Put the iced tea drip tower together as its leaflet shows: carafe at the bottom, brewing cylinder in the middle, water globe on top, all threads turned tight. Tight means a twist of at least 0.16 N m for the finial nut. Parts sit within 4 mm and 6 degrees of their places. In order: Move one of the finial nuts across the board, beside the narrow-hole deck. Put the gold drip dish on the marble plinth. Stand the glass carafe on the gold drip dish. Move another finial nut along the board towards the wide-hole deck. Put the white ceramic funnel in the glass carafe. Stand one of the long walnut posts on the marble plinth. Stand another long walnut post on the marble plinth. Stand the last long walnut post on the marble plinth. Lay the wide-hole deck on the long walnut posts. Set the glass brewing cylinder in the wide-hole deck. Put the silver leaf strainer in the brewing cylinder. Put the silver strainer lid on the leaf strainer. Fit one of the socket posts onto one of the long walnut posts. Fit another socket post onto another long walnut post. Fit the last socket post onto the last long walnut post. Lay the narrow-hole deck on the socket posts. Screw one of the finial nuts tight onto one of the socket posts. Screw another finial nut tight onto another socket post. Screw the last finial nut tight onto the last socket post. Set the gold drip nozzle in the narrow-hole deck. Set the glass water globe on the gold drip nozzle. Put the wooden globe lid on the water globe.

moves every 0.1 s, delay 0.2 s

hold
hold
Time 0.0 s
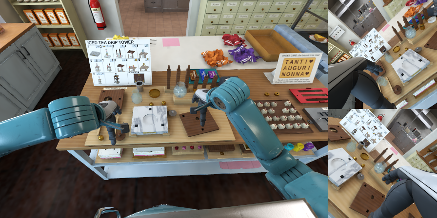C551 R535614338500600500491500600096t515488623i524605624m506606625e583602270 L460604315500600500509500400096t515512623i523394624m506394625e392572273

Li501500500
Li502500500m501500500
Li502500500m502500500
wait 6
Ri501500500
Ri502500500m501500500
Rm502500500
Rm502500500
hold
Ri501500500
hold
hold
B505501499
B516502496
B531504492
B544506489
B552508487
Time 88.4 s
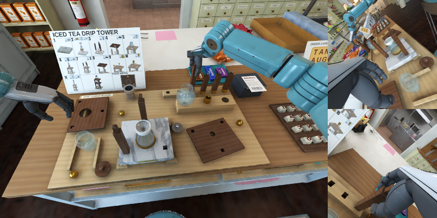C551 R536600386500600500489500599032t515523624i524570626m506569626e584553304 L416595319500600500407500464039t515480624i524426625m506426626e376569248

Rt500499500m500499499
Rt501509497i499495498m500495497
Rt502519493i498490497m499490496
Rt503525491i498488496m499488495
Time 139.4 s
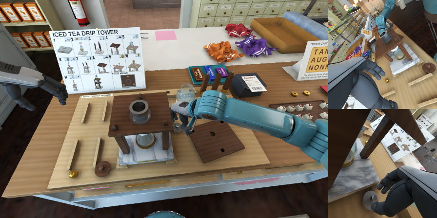C551 R515626333500600500441500581031t515524624i524570625m507570626e598579286 L416580319500600500406500465067t515494624i524413625m506413625e370546248

R500509500
R500507500t500502500i500498500m500496500
R500505500t500505500i500495500m500494500
R500503500m500494499
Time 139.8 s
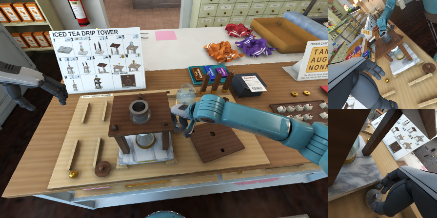C551 R515630333500600500441500581030t515524624i524569625m507569626e598580285 L416580319500600500406500465067t515494624i524413625m506413625e370546248

Rt500504500i500495500m500494499
Rt500504500i500495500m500495500
Rt500504500i500495500m500496500
Rt500504500i500495500m500496500
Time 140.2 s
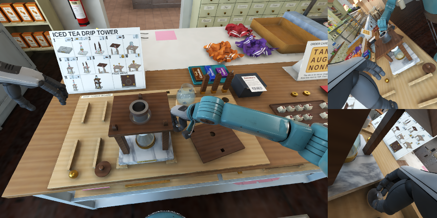C551 R515631333500600500441500581017t515530624i524563625m507561625e597580285 L416580319500600500406500465067t515494624i524413625m506413625e370546248

Rt500504500i500495500m500497500
Rt500504500
Rt500504499i499498499m500498499
Rt501509497i499497498m499496498
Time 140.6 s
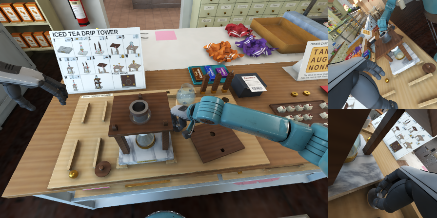C551 R515630333500600500441500581010t515533625i524558626m507558626e597580285 L416580319500600500406500465067t515494624i524413625m506413625e370546248

Rt501513496i499495498m499494497
Rt501513496i499494498
Rt501513496i499492498m500493497
Rt501513496m500492497
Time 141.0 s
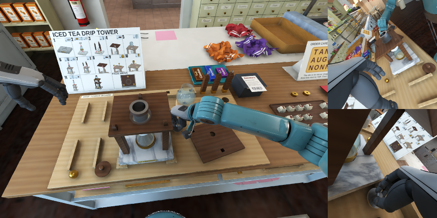C551 R515631333500600500441500581007t516535624i524558625m506557625e597580285 L416580319500600500406500465067t515494624i524413625m506413625e370546248

Rt501514495i498492497
R500499500t501515495
R500492500
R500483500
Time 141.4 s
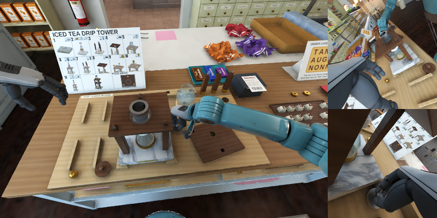C551 R515630333500600500441500581007t516535624i524557625m506556625e598580285 L416580319500600500406500465067t515494624i524413625m506413625e370546248

R500471500
R500460500e503482511
R500449500t501516494m500492496e503477514
R500444500t501517494i498491497e500475515
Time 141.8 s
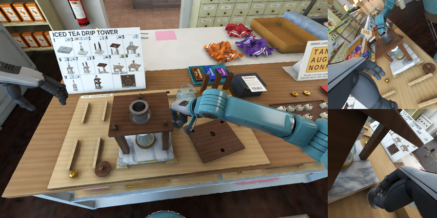C551 R515619333500600500441500581007t516535624i524558625m506556625e599576288 L416580319500600500406500465067t515494624i524413625m506413625e369546248

R498444500
R497447499
R494451497
R491454495
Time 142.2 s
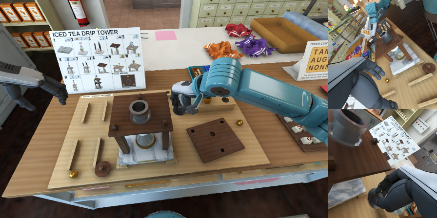C551 R515595333500600501441500581007t516535624i524558625m507556625e598566294 L416580319500600500406500465067t515494624i524413625m506413625e370546248

R489458494
R486463493t500515494i499492497
R484468492
R481471490
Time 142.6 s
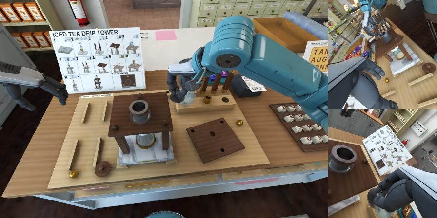C551 R510577330500600500441500581007t516535624i524558625m507556625e592558300 L416580319500600500406500465067t515494624i524413625m506413625e370546248

R477474488t500516494i498492497
R473478486t501518494m499491496e472482513
R468482483
R465485482
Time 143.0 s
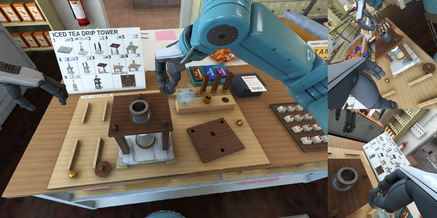C551 R499565324500600500441500581007t515535624i524557625m507556625e581550306 L416580319500600500406500465067t515494624i524413625m506413625e370546248

R467491482i498491497
R472499485
R480509489
R487516493t501516495i498492497
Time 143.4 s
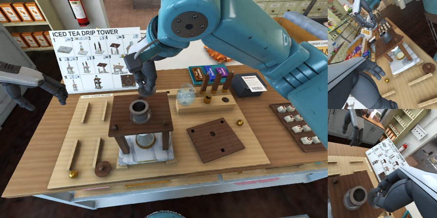C551 R487562317500600500441500581006t515535624i524557625m506556625e566546309 L416580319500600500406500465067t515494624i524413625m506413625e370546248

R493518496
R497516498t500515495i498493497m499492496
R499510499t500514495
Ri498494498m500493497
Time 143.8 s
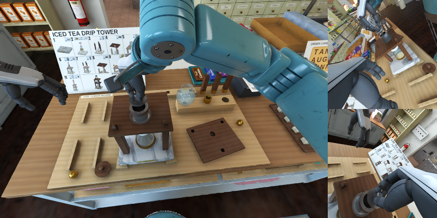C551 R483569315500600500441500581007t515535624i524557625m506556625e564550309 L416580319500600500406500465067t515494624i524413625m506413625e370546248

hold
Rt501514495i498493498m500493496
Rm499492496
R501502501
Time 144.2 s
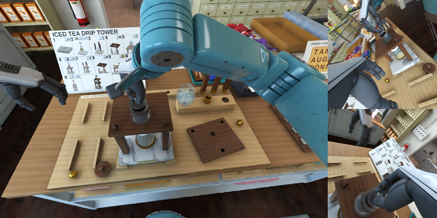C551 R483570315500600500441500581007t515535624i524558625m507557625e564550309 L416580319500600500406500465067t515494624i524413625m506413625e370546248

R501503501
R500504500
R500504499
R500504500
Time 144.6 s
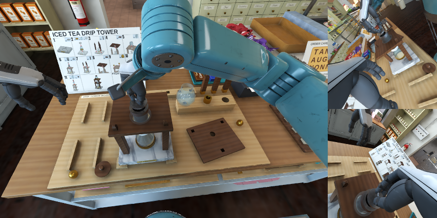C551 R483571315500600500441500581007t515535624i523558626m506556625e564551309 L416580319500600500406500465067t515494624i524413625m506413625e370546248

R500503500
R500503500
R500503500
R500504500
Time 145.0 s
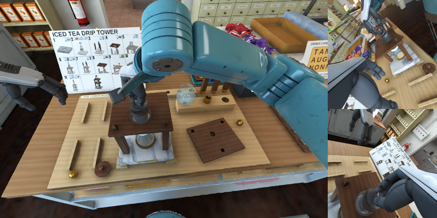C551 R483572315500600500441500581007t515535624i523558626m506556625e564552308 L416580319500600500406500465067t515494624i524413625m506413625e370546248

R500505500
R500504500
R500503500
hold
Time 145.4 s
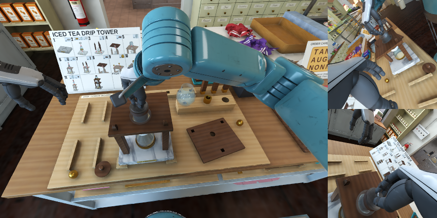C551 R483574315500600500441500581007t515535624i523557625m506556625e565553308 L416580319500600500406500465067t515494624i524413625m506413625e369546248

R500503500
Rt500515495i499492497
R500500500500500500500
hold
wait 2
